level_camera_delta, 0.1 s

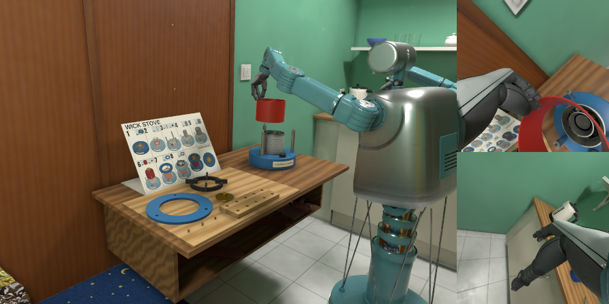R 888 255 1854, 0 100 0, -12 0 99, 96, tips 15 -12 123, 21 106 124, 4 106 125. L 163 210 1631, 12 99 -12, 70 -17 -69, 0, tips 15 -40 123, 24 -50 125, 6 -51 124. Base. Camera 538, 0 29 96, 100 -2 0

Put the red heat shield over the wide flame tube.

R500499500500500500500 L519526518500498500500t507458473i494521488m497520487 B500500500
